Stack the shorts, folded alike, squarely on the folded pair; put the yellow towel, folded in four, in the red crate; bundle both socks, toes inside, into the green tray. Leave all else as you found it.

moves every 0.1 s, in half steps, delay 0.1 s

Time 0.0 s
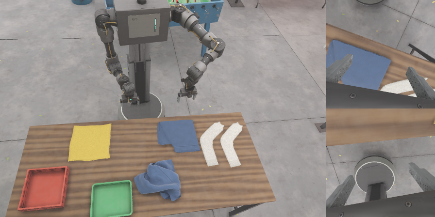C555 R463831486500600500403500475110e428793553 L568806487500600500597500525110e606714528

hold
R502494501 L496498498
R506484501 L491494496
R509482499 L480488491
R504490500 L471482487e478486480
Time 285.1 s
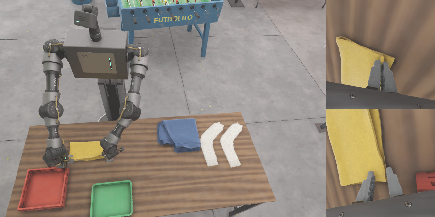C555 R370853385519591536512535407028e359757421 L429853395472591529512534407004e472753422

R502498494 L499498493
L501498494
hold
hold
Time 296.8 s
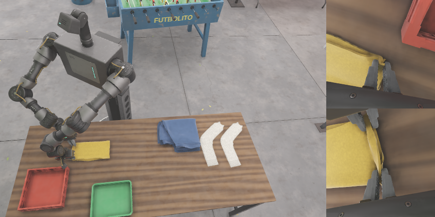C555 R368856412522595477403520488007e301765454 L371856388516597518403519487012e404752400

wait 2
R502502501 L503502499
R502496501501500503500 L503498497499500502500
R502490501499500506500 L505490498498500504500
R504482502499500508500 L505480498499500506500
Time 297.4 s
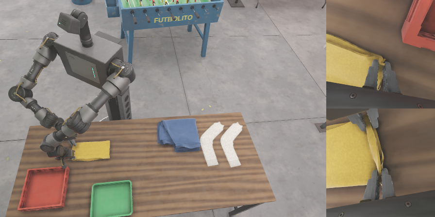C555 R368855412521595477403519488007e301765454 L371855388516597518402518487012e405751399

R506476502499500508500 L504474500499500508500
R504474502499500508500 L503472499499500508500
R504474502501500509500 L503472499499500508500
R503476499501500509500 L502474501499498506500
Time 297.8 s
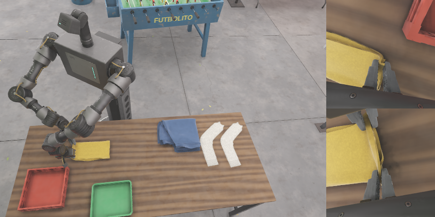C555 R368851412516596476402513487007e303763451 L372851388511598517402513487012e412746391

R503482499499500506500 L503482499500500504500
R502490501 L501488498498500504500
L500494500499500502500
R499498502
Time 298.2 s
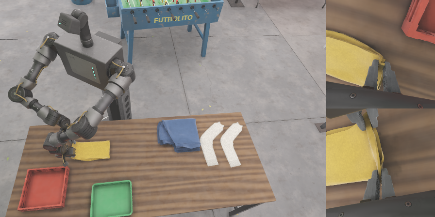C555 R369847412512596475401509487007e305760449 L372847388507598516401509487011e416743387

hold
hold
R503488499500500504500 L504488502499500502500
R505474498499500506500 L505474504499500506500
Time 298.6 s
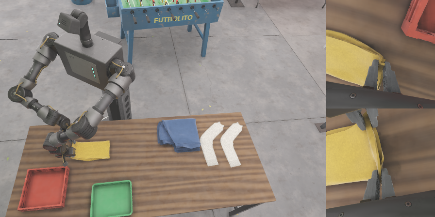C555 R369847412512596475401509488007e305760449 L372847388507598516401509487011e417743387

R510450498500500511500e525462467 L507450503500500511500
R513432501498500514500e536444457 L512432503498500514500
R514418502497498518500e549416445 L514418502497498516500
R514414502498498519500e559394443 L516414503499498517500
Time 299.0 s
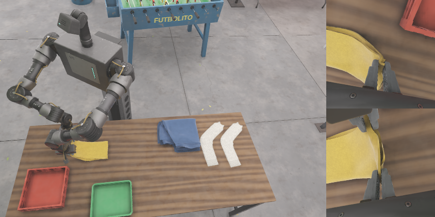C555 R370837411505597474401502487007e310753443 L373837388500599515401502487011e426736380

R512414503498494519500e563380449 L516414503499494517500
R510412502498490519500e566370458 L518414503499490517500
R508414501498488519500e565372469 L518416503499490517500
R508416501498488519500e566376482 L518416503497490516500
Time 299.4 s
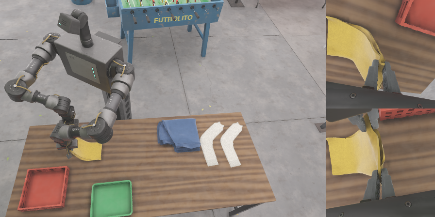C555 R373817412493596472402487482007e322729433 L378817389485598513402488482011e442726374

R502420501497486516500e550384495 L514420504497484516500
R494424499496480514500e536390507 L507424503496480514500
R486430498496476514500e522402514 L503430503496476514500
R482430497496474514500e508418517 L500432504496474514500
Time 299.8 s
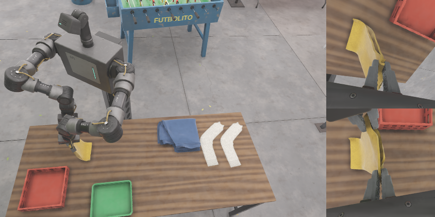C555 R373800412485594468408475471007e333704431 L380800389473596507408476470011e455717371

R480432496496474514500e492434518 L500434504495474511500
R478436495495472511500e484444522 L499436502495474511500
R473448493496472509500 L493448501496472509500
R465460490497472507500 L484460502495470507500
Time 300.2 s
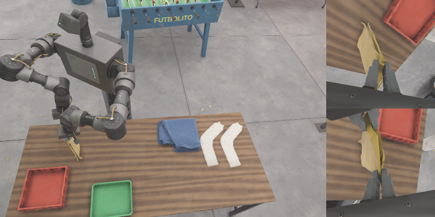C555 R369786411484591461418466454007e332689435 L380786390464593497418467454011e461709372

R460468487495470507500 L477470503496470505500
R456472486496470505500 L475472502496472505500
R457472488496472505500 L477472503496472505500
R460470487496472505500 L479470504496470505500
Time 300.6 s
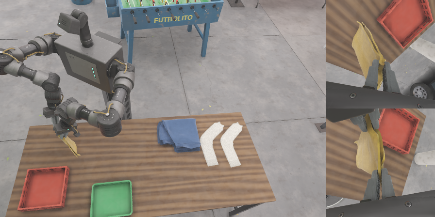C555 R360779408489589456431462439007e320683440 L376779390461591486431462438011e456704373

R462470486496470505500 L479470504494470504500
R461472485494470504500 L474470504494470504500e445448522
R456476486495470502500e417514543 L470476505495470502500e437438530
R450480485495470502500e411524547 L464482504497470501500e434448533
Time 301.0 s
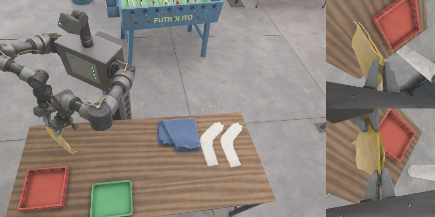C555 R352773405496587451447457427007e305682447 L371773391463589475447457426011e446696376

R442488482497470501500e411530551 L455488503497470501500e428458537
R439496480497470501500e415532557 L452494501497470501500e424462541
R440498479497470501500 L450498500497470501500e423472543
R440498479497470501500 L447498501497470501500e424476546
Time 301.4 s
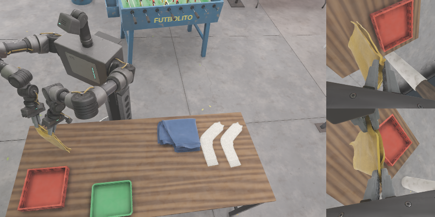C555 R340771401506586450465455418007e286688458 L362771391469589465465456417010e431686383

R440496479497470501500 L447496501498470499500e423474554
R440496479497468501500 L446496503498470499500e428484552
R441498481497470501500 L446496503497472501500e433496550
R445498481497472501500 L451498503497474501500e438498550
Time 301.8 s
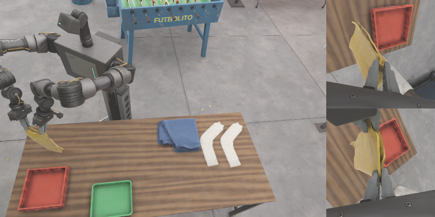C555 R327771396517586451484454413006e274694469 L350771392477588459484455412010e415682394

R461496485498480499500 L465498500497480501500e453492543
R478498491498486499500 L478498501499486502500e469490532
R492500494 L491496501
hold
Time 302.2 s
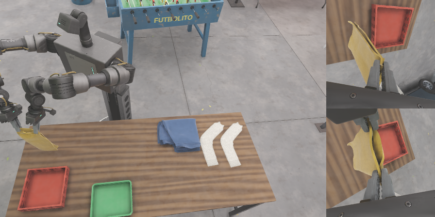C555 R320770394524585453496453412006e269697475 L343771392483588455496454412006e404681403

hold
hold
hold
R499498502
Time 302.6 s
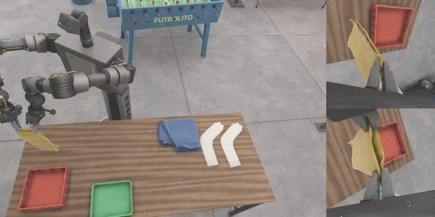C555 R320771393524585453496453412006e269697475 L343770392482587455496454411006e404680403

hold
B502500501
B511500508
B525500520
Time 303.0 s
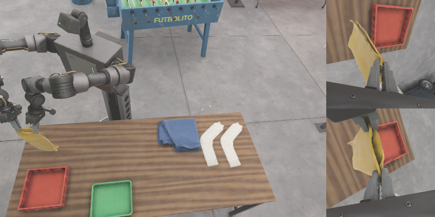C555 R320770393524585453496452412006e269697475 L343770392482587455496453412006e404680403

R500506489 B539501530
L499510482 B548501537
R500508485 B550502538
R502502496502498501500 B546501536
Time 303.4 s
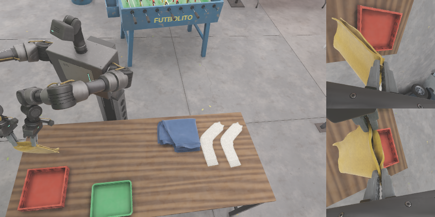C555 R325771367528585456504452412006e266697448 L348771368487587453505454412006e407680388

B537501528
B523500518
R501490518 L501490518
hold
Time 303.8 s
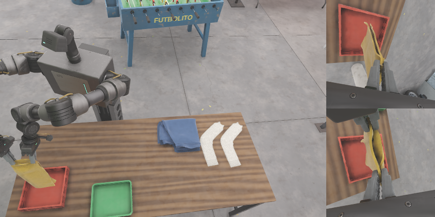C555 R330771347532586459512454412006e266697421 L353771349490588453512454412006e412680373

hold
hold
L501506492
hold
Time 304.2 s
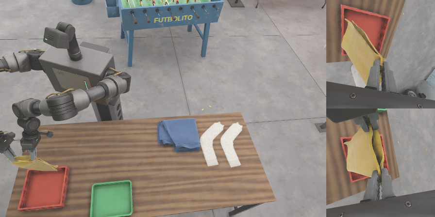C555 R330769350532585458512452413006e265696421 L353770353490587452512453412006e411680374

hold
R500498504
hold
hold
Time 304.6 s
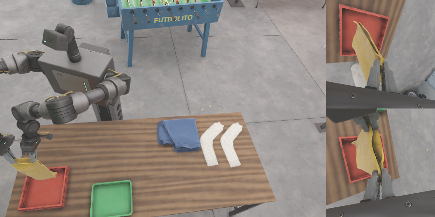C555 R330770349532585459512453413006e266697420 L353771351491588453512454412006e411680373

hold
hold
hold
hold
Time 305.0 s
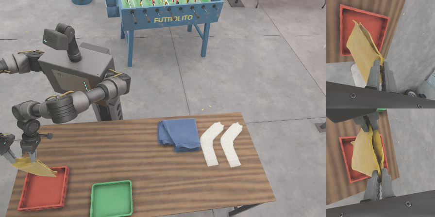C555 R330771349532585458512453413006e266697421 L353771351490588453512454412006e411680373

hold
hold
hold
hold
